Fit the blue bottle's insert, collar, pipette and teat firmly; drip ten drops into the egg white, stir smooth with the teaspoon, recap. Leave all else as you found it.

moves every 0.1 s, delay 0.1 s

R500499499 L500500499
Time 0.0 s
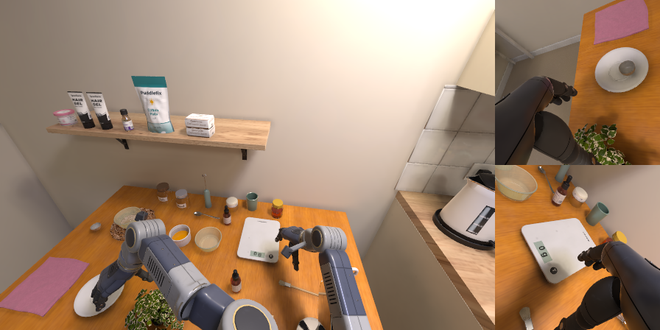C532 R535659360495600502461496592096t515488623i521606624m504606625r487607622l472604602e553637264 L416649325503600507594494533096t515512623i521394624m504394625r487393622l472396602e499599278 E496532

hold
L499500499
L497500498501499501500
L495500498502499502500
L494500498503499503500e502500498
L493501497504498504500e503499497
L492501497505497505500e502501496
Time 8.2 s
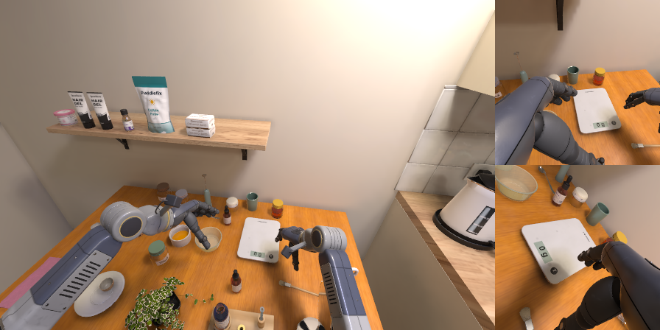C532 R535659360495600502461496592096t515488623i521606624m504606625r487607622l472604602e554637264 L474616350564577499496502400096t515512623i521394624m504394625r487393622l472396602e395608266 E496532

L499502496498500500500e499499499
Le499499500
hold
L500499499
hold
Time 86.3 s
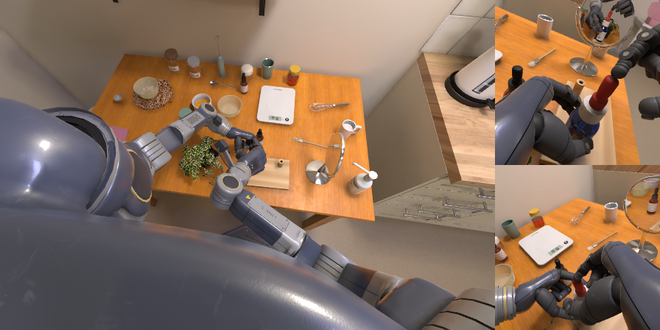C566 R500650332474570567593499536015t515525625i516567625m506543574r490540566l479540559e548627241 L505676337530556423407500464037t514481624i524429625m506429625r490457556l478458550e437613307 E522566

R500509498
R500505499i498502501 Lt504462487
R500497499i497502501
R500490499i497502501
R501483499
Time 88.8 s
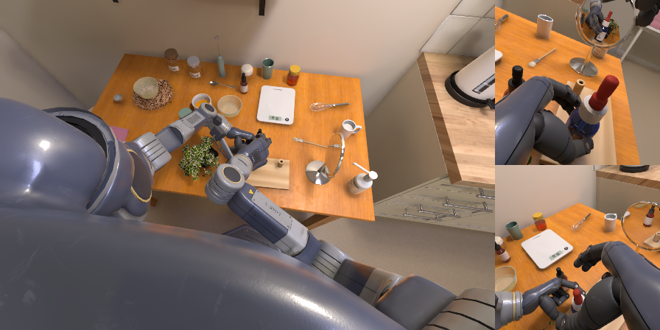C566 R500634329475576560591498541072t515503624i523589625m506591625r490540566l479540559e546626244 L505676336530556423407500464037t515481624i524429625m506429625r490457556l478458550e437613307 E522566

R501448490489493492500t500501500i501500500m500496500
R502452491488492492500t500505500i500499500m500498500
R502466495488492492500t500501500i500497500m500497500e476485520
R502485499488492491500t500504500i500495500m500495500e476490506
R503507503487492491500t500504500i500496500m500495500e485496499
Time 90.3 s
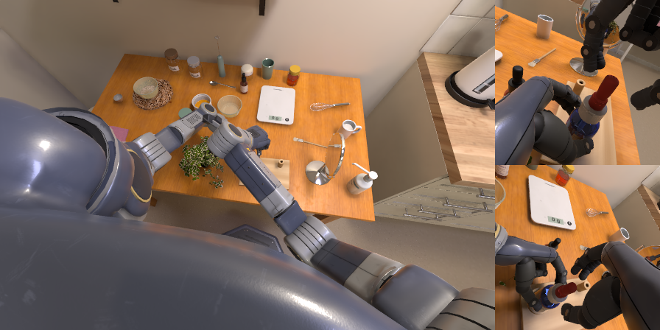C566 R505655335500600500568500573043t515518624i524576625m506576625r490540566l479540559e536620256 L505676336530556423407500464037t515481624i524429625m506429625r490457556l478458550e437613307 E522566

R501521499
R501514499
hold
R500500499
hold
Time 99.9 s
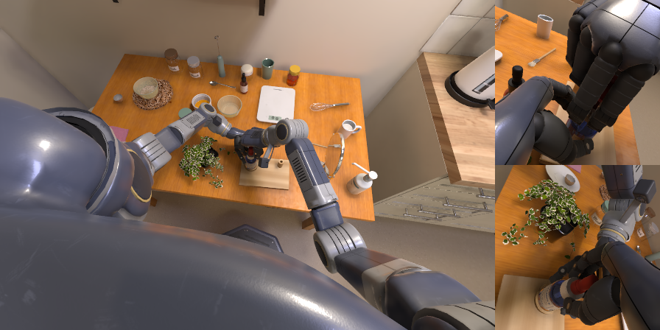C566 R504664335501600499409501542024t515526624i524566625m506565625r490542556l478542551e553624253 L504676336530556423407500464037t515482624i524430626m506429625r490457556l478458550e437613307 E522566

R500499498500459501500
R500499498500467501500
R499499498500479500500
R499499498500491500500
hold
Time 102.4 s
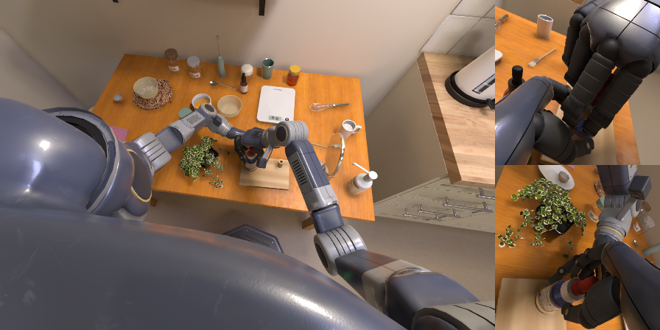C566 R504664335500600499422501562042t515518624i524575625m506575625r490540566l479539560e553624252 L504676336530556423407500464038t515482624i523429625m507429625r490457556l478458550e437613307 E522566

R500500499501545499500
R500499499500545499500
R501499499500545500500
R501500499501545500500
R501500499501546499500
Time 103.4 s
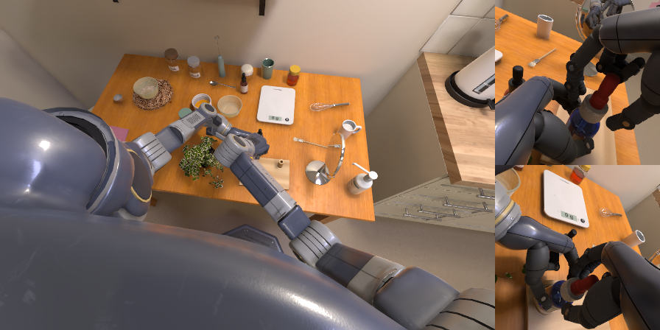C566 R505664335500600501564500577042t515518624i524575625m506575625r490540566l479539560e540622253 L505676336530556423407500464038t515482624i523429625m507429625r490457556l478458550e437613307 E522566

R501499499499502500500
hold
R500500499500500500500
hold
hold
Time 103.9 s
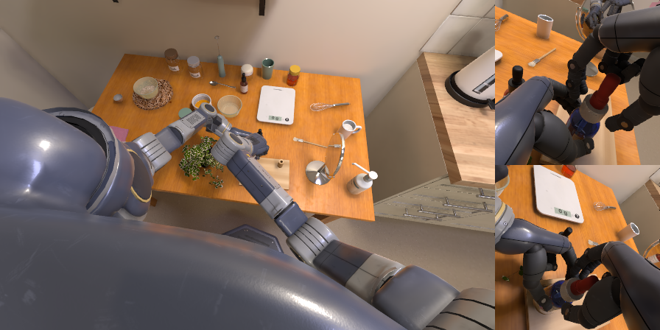C566 R505664335500600500568500574042t515518624i524575625m506575625r490540566l479539560e538621255 L505676336530556423407500464038t515482624i523429625m507429625r490457556l478458550e437613307 E522566

Rt500505500i500496500m500495500
hold
Rt500505500i500496500 Lt502467490i499516495m499514495
Rt500504500i500496500m500495500
Rt500504500i500496500
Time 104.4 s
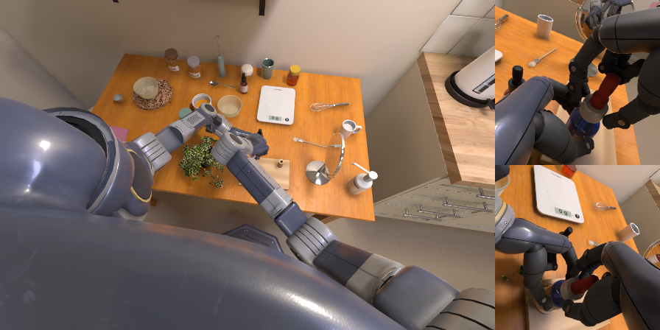C566 R505664335500600500568500574032t515523624i524571625m506571625r490540566l479539560e538621255 L505676336530556423407500464038t515482624i524430625m507429625r490457556l478458550e437613307 E522566

Rt500504500i500496500m500495500
Rt500499500i500496500m500495500
Ri500496500m500501500
Rt500506499i500499500m500499499
Rt501514497i499498499m500497498r500500498l500500498
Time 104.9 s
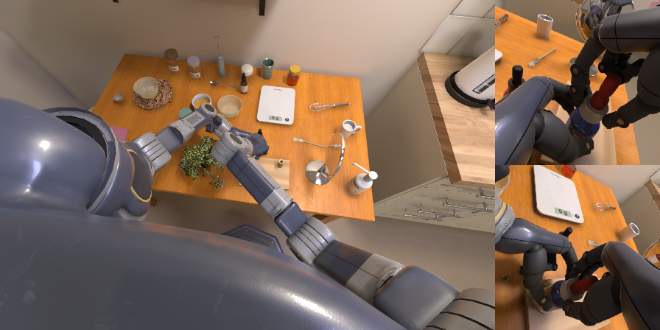C566 R505664335500600500568500574028t515524625i524566625m506567625r490540566l479539560e538621255 L505677336530556423407500464037t515482624i524430625m507429625r490457556l478458550e437613307 E522566

Rt501515497i499497499m500495499r500500497
Rt501512497m500495499l501500497
R501499499500494500500i499495499r500500497
R501499499500484500500m500494498r500500497l501501498
R501499499500473500500i499494499l500500498
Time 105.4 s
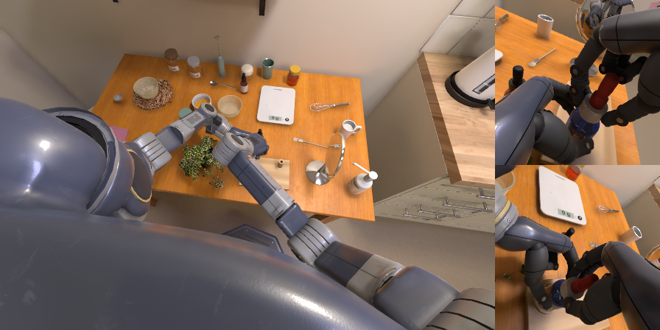C566 R505664335500600500562500578025t516527624i524567625m506567625r490540562l479539556e539621254 L505676336530556423407500464037t515481624i524429625m507429625r490457556l478458550e437613307 E522566

R500499499500463500500t500512497r500500497l500500498
R500499499500457501500l500500498
R500499499500454501500t499513497m499494498r500501497l500501498
R500499499500454500500t499514496i499493498m499493497l500501498
R500499498500455500500t500516496r500501498l500501498
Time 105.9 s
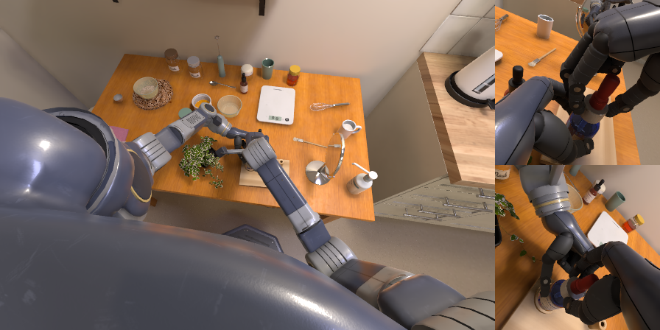C566 R504664335500600499491501600025t516527624i523567626m506566625r490540558l479540553e549626245 L504676336530556423407500464037t515482624i524430625m507429625r490457556l478458550e437613307 E522566

R500499498500455500500
R500499498500454501500r499501499l500501499
R499499498500454501500l500501499
R499499498500454501500
R500499498500454501500t500516496r500501499
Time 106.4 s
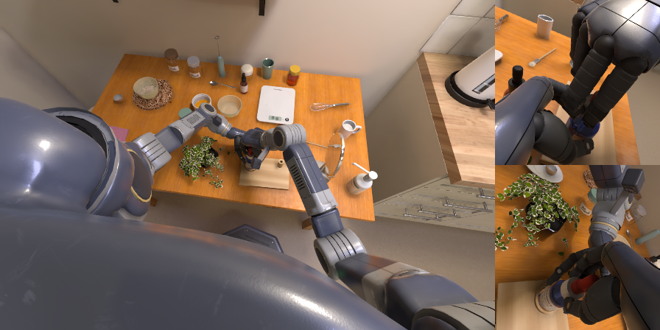C566 R504664335501600499418501558025t515527624i523567625m506566625r490542557l478542551e553625250 L504676336530556423407500464037t515482624i524430625m507429625r490457556l478458550e437613307 E522566

R500499498500454500500
R499499498500459500500
R500499498500468501500
R500499498500479501500
R500499498500491500500
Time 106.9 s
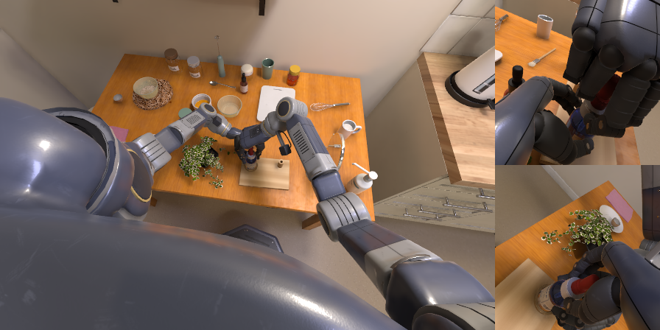C566 R504664335501600500401501488025t515527624i523567625m506566625r490542556l478542551e554615269 L504676336530556423407500464037t515482624i524430625m507429625r490457556l478458550e437613306 E522566

R500499498500498500500
hold
hold
Rt500508498i500497499m500497499
Rt499500500i500499500m500499500
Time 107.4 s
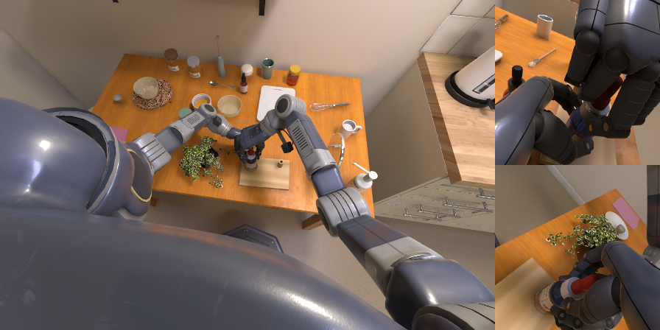C566 R504664335501600499401501483025t515527624i523567625m506566625r490542556l478542551e554614271 L504676336530556423407500464037t515482624i524430625m507429625r490457556l478458550e437613307 E522566

Rt500499500i500502500m500502500
Rt500498500i500503500m500503500
Rt500497500i500505500m500504500
Rt500493499i500507500m500507500r500499502l500499501
Rr500497503l500500503
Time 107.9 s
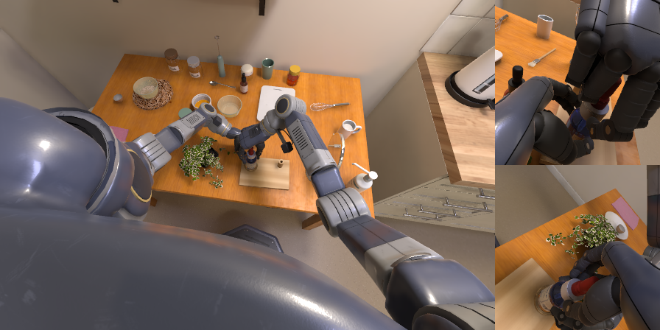C566 R504664335501600499401501483033t514522625i523571625m505570625r490542556l478542551e554614271 L505676336530556423407500464037t515482624i524430625m507429625r490457556l478458550e437613307 E522566

Rt501496500m501504500r500499506l500499503
Rt501500500m501502500r500499504l501498506
Rr500500503
R501499499500506500500t500501500r500500502l500500503
R500499499500516500500r500500502l500500502
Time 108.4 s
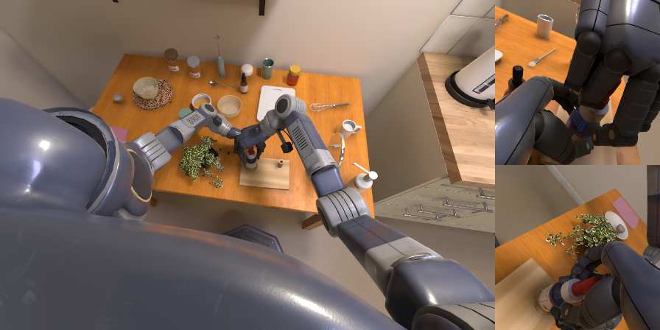C566 R504664335501600499401501485042t515518624i523575625m506575625r490540562l479539557e554614271 L505676336530556423407500464037t515482624i524430625m507429625r490457556l478458550e437613307 E522566

R500500499500527500500r500500502
R501500499501538500500r500500502
R501499499501544500500r500500502
R501499499500545500500r500500502l501500501
R501500499500545500500 Lt504467490i498515496
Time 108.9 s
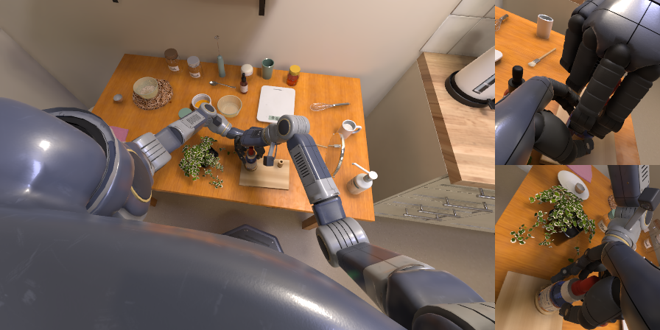C566 R504664335500600499412501548042t515518624i523575625m506575625r490540565l478540559e555622256 L504676336530556423407500464037t515482624i524430625m507429625r490457556l478458550e437613307 E522566

R500500499501545500500
R500499499501545499500
R500499499501545499500
R500499499501545500500
R501500499500545500500
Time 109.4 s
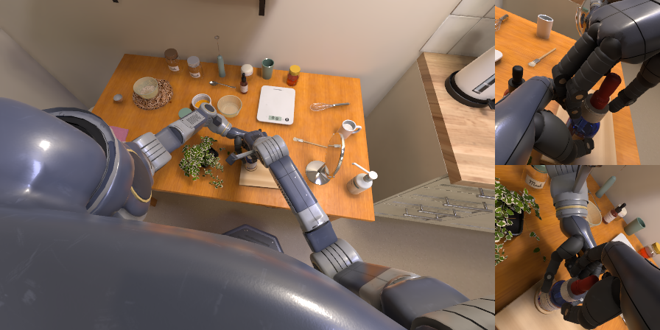C566 R504664335500600499479500598042t515518624i523575625m506575625r490540566l479540560e551627244 L504676336530556423407500464037t515482624i524430625m507429625r490457556l478458550e437613307 E522566

R501500499500546499500
R500500499500546499500
R500499499500541499500
R501499499500532499500
R501499498500521499500
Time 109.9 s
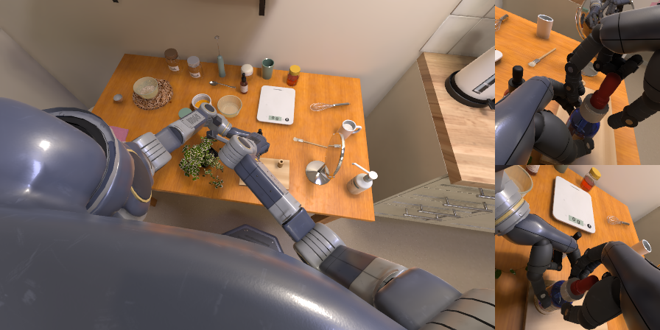C566 R505664335499600500557500582042t515518624i523575625m506575625r490540566l479540560e542623252 L505676336530556423407500464037t515482624i524430625m507429625r490457556l478458550e437613307 E522566

R500499498500509499500
hold
hold
Rt500504500i500496500m500496500
Rt500505500
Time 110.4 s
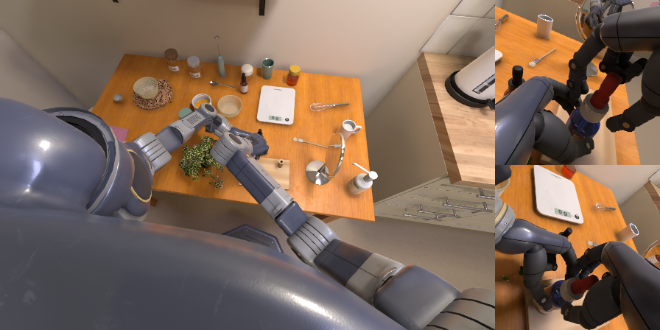C566 R505664335500600500567500574042t515518624i523575625m506575625r490540566l479540560e538621255 L505677336530556423407500464037t515482624i524430625m507429625r490457556l478458550e437613307 E522566

Ri500496500m500496500
Rt500504500i500496500m500496500
Rt500504500i500496500m500496500
Ri500496500m500496500
Rt500499500i500496500m500496500
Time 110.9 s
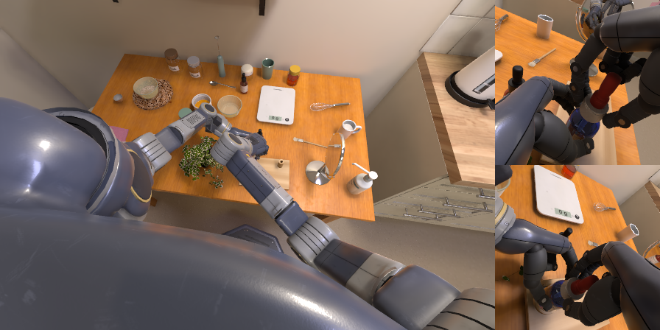C566 R505664335500600500567500574029t515524624i523568625m506568625r490540566l479540560e538621255 L505677336530556423407500464037t515482624i524429625m507429625r490457556l478458550e437613307 E522566

Ri501500500m500496500
Rt500506499i500498500m500499500r500500499l500500499
Rt501513497i500496499m500497499r500500497l500500497
R501499498500499501500t501515497i499494499m500495498
R501499499500490501500t501510498i499495499r500500497
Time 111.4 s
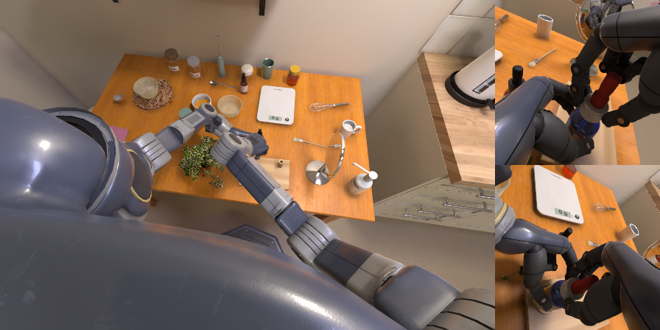C566 R505664335500600500567500574026t515526624i524567625m507567625r490540564l479540558e538621255 L505677336530556423407500464037t516482624i524429625m507429625r490457556l478458550e437613307 E522566

R501500499500478500500t500510498i499494498m499493497r500500497l501500498
R500499499500467500500l501501498
R500499499500459500500t499512497i499493498r500500497l501500498
R500499499500455500500t500513497m500494498r500500497l500500498
R500499498500454500500t500514496l500500498
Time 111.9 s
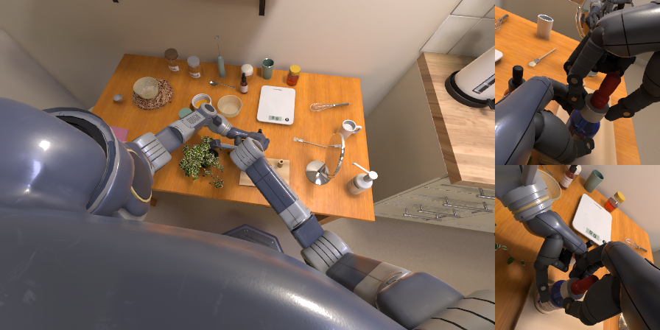C566 R504664335500600499517501599025t516526624i523566625m506566625r490540560l479540555e546625248 L505677336530556423407500464038t516482624i524430625m507429625r490457556l478458550e437613307 E522566

R500499498500455500500t500515496i499493498m500493498r500501497l500500498
R500499499500455501500l500501498
R500499499500454501500i499492498
R500499498501454500500e503495518
R499499498500454500500t499515496r499501499l500501499
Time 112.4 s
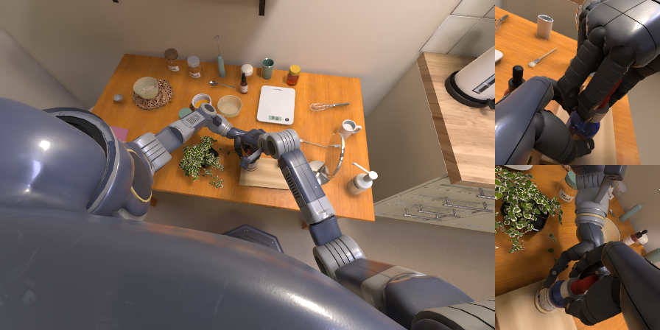C566 R504664335501600499436501577025t516526624i523566625m506566625r490541557l479541552e553626247 L504677336530556423407500464037t516482624i524430625m507429625r490457556l478458550e437613307 E522566

R499499498500454501500
R500499498500454501500
R500499498500456501500r500502499
R500499498500464501500 Lt502465489i498518495m499517494
R500498498500473500500
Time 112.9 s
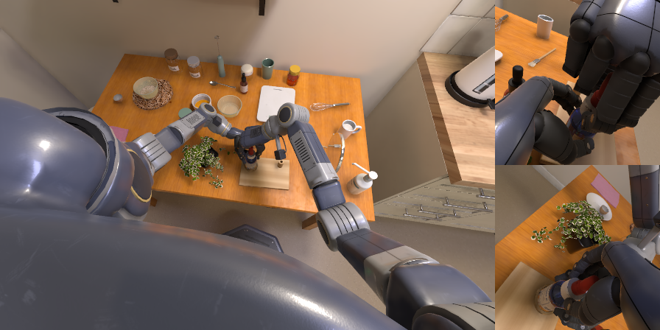C566 R504664335501600500400501502025t514526624i523566625m506566625r490542556l478542551e554618264 L504676336530556423407500464037t516482624i524430625m507429625r490457556l478458550e437613307 E522566

R500498498500485500500
hold
hold
hold
R500500499500500500500t501512498i500495499m500494498
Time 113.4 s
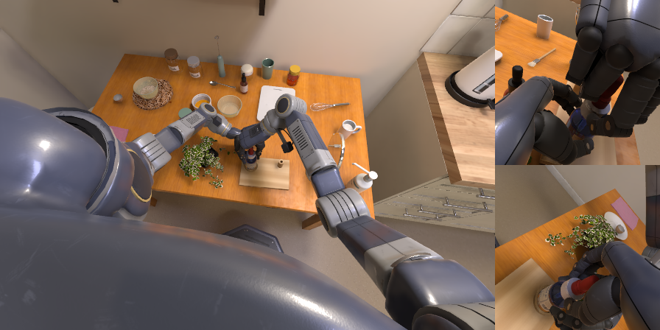C566 R504663335501600500401500484025t514526624i523566625m506566625r490543556l478542551e554614271 L504676336530556423407500464037t515482624i525430625m506429625r490457556l478458550e437613307 E522566

Rt500504499i500498499m500498499
Rt500499500i500501500m500501500
Rt500498500i500503500m500502500
Rt500498500i500504500m500504500
Rt500497500i500505500m500505500
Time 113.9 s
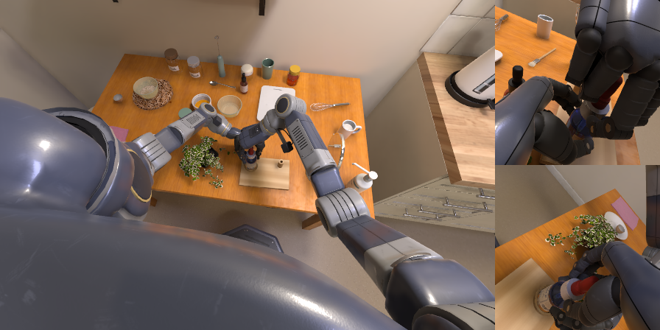C566 R504664335501600499401501483029t514523624i524567625m506567625r490543556l478542551e554614271 L504676336530556423407500464037t515482624i525430625m506429625r490457556l478458550e437613307 E522566

Rt501494500i500506500m500507500r500498504l501498502
Rt501495500i500505500l501497503
Rt501498500r500498507l500499504
Rl500499503
R501498498r500500504
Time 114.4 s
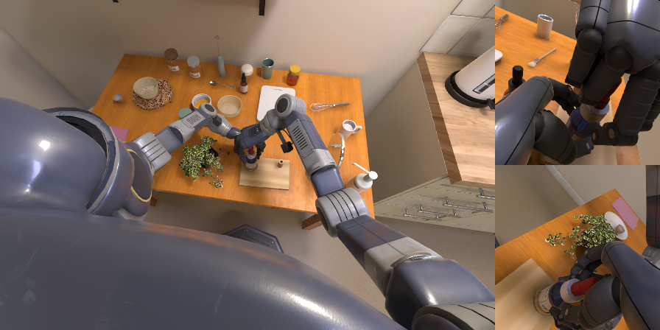C566 R504664335501600499401501484042t515518624i524575625m506575625r490540561l478540555e554614271 L505676336530556423407500464037t515482624i525430625m506429625r490457556l478458550e437613307 E522566

R501491498r500500502l500500502
R501483499500501500500r500500502l500500502
R500477500499504500500r500500502
R500474499498508501500r500500502l501500502
R501478499497515501500
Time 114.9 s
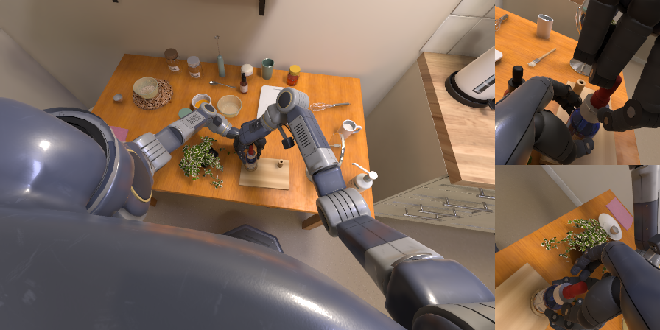C566 R504656335500600498401500488041t515519624i524575625m506575625r490540565l478539558e554614271 L504676336530556423407500464037t515482624i525430625m506429625r490457556l478458550e437613307 E522566

R502484500495522501500l501500502
R502488500495526502500l500500501
R501490500495528502500
R501492500494528502500
R501492500494528503500
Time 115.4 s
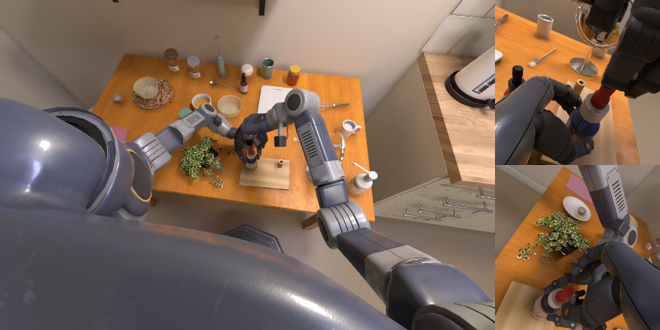C566 R504648335495599490406498533041t515519624i524575625m506575625r490540566l479539559e554618265 L504676336530556423407500464037t515482624i525430625m506429625r490457556l478458550e437613307 E522566

R502493499495526502500
R502494499495523502500
R501495499496518501500
R500497499498512501500
R500498499
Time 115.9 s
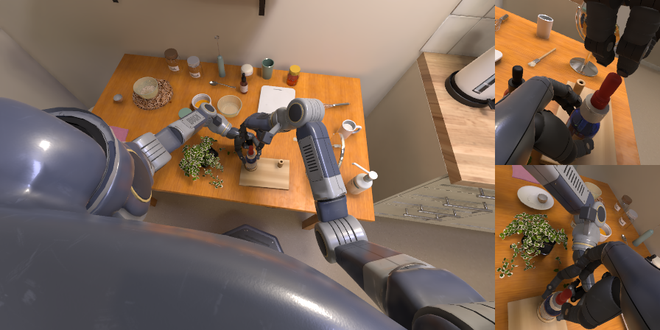C566 R504645335486598485428500569041t515519624i524575625m506575625r490540566l479539559e554622258 L504676336530556423407500464037t515482624i525430625m506429625r490457556l478458550e437613307 E522566

R501499499500501500500
hold
hold
Ri500501500
Rt500496501i499505502m500496498
Rt500487501i497515502m499483488
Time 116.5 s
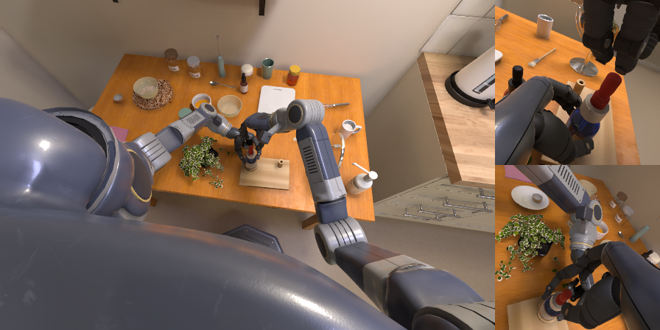C566 R504645335485598486430500571041t515519624i524575625m506575625r490540566l479539559e553622257 L504676336530556423407500464037t515482624i525430625m506429625r490457556l478458550e437613307 E522566

Rt500477500i495521500m499470468
Rt500475498i493523497m500475459
Rt500481498i494517497m501486467
Rm501497484
Rm501498493
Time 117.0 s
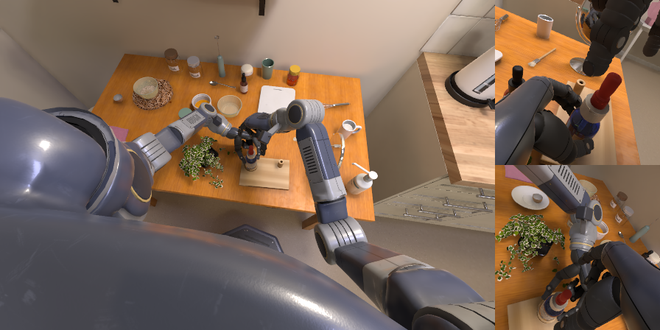C566 R504645335485598486430500571067t515491624i516603624m505544583r490540566l479539559e553622257 L504676336530556423407500464037t515482624i525430625m506429625r490457556l478458550e437613307 E522566

Rm500500495
Rm500501496
hold
Rt500501501i500495502
R500500498500503501500t500510502i500484502
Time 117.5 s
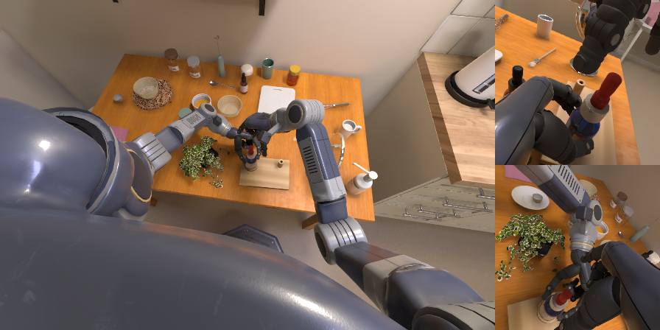C566 R504645335485598486430500571072t515488623i515606624m506544574r490540566l479539559e553622257 L504676336530556423407500464037t515482624i525430625m506429625r490457556l478458550e437613307 E522566

R501500498500507502500t500511501i500484501
R502501498500513504500t500514501i500488500
R503502498501519506500i500490499
R503503497501522508500i500487500
R502503497500524508500t500503498i500488500
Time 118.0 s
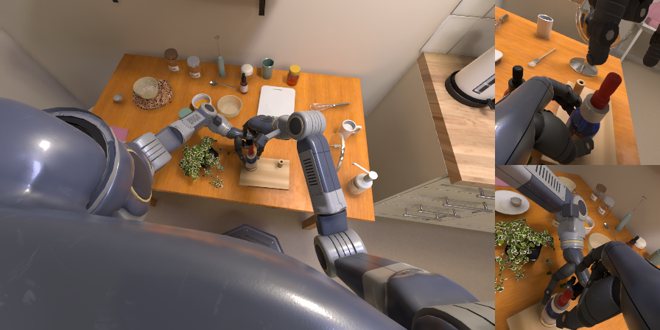C566 R505646335473596492453494588044t515504625i515582625m506544574r490540566l479539559e553626248 L504676336530556423407500464037t515482624i525430625m506429625r490457556l478458550e437613307 E522566

R502503497500526508500t500508499i500488500
R502503497501527509500t500510500i500490500
R502504497501527509500t500511500i500495500
R502504497501527509500t500511500i500496500
R502504497500527509500t500510500
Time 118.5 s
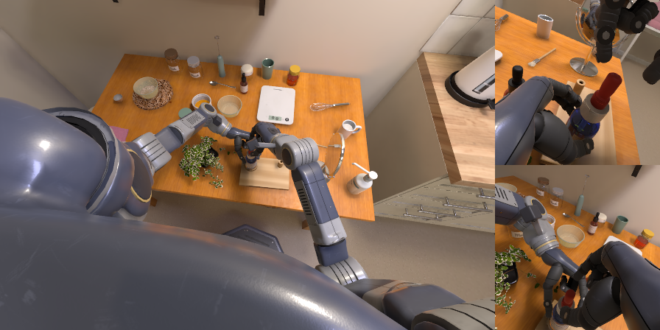C566 R505648335459591509498490599026t515515624i515570625m506544574r490540566l479539559e553628236 L504676336530556423407500464037t515482624i525430625m506429625r490457556l478458550e437613307 E522566

R501504496500527509500t500499500i500499500
R500504496501527509500t500503499i500493499m500500499r500500499l500500499
R500505497501527509500t500504500i500499500m501500500r500499500l501500500
R501506497500526509500t500505500m500500501r500499500
R501506496500525508500t500504500m500500501r500500501l500500501
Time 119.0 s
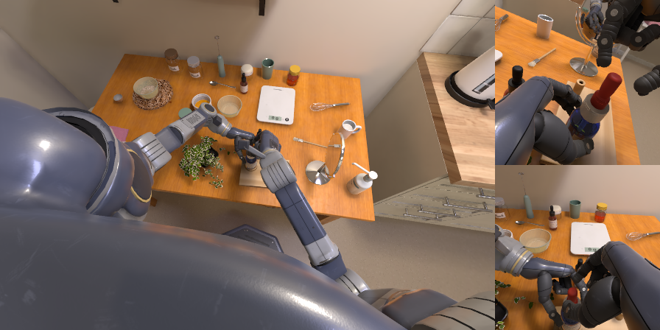C566 R505650335454583532549493587017t515523624i516565625m507544574r490540566l479539559e554629228 L504676336530556423407500464037t515482624i525430625m506429625r490457556l478458550e437613307 E522566

R500506497500522507500t500503499i500496499m499500500r500501500
R500506498501517506500t500501500i499500500
R500508498500512504500t500503500i500498500r500500499
R500511498500506502500t501507499i501494499m500500498r500500498l500500498
R501508499500502501500t500500501i500502500m501500500r500499500l501500500
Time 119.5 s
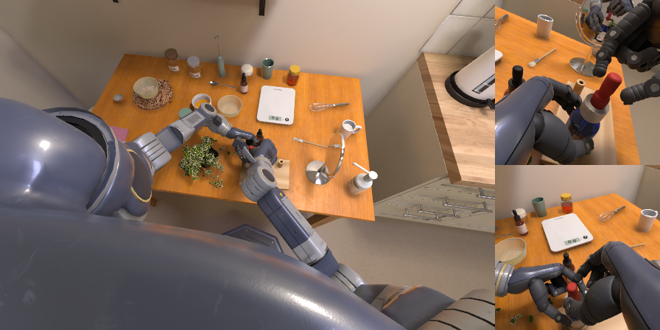C566 R505654335458578547575500567012t515527624i515565625m506543574r490540566l478539560e553629230 L505676336530556423407500464037t515482624i525430625m506429625r490457556l478458550e437613307 E522566

Rm500500501r500500501
R501500499t499496501l500500501
hold
Rt500504499i499500500
Rt500507499i500496500
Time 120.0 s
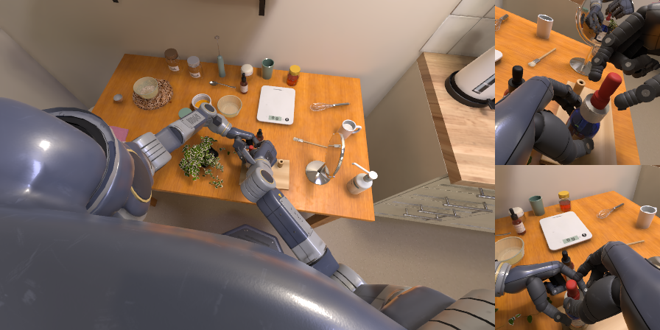C566 R505656335458578547575500566014t515526625i515567625m506544575r490540566l478539560e553629230 L505676336530556423407500464037t515482624i525430625m506429625r490457556l478458550e437613307 E522566

Rt500506500
Ri500496500
Rt500503500i500496500
Rt500504500i500496500
Rt500505500i500496500
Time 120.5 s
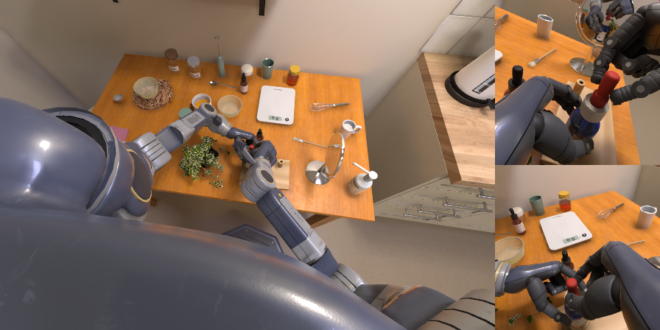C566 R505656335458578547575500566005t515533624i515562625m506543575r490540566l478539560e553629230 L505676336530556423407500464037t515482624i525430625m506429625r490457556l478458550e437613307 E522566

Rt500501499i500498499
Rt501505498i501494498m500500498r500500498l501500498
Rt501508497i502491497m500500497r500500497
Rt501509497l501500497
Rm500500497r500500497l501500497
